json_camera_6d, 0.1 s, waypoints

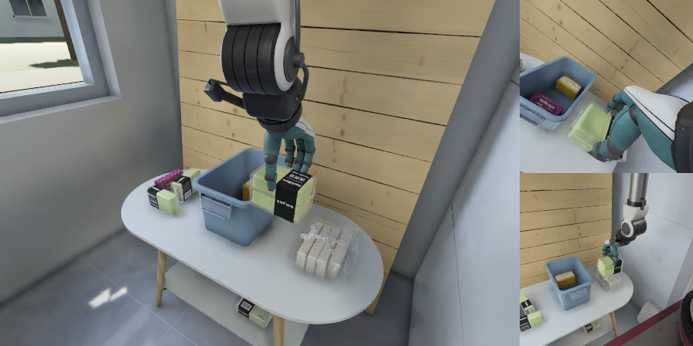R 41 3 485, -4 87 49, 53 -40 75, 62, tips 15 10 125, 21 87 126, 4 87 125, -12 87 122. Camera 901, 3 -87 -49
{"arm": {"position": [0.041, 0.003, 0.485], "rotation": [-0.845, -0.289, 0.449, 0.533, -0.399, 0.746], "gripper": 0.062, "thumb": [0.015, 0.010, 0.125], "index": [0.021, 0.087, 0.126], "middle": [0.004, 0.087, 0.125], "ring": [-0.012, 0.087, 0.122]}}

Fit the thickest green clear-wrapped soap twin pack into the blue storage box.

{"arm": {"position": [0.012, -0.047, 0.561], "rotation": [-0.845, -0.289, 0.450, 0.533, -0.400, 0.745], "gripper": 0.047, "thumb": [0.016, 0.037, 0.120], "index": [0.021, 0.073, 0.125], "middle": [0.004, 0.078, 0.124], "ring": [-0.012, 0.083, 0.122]}}
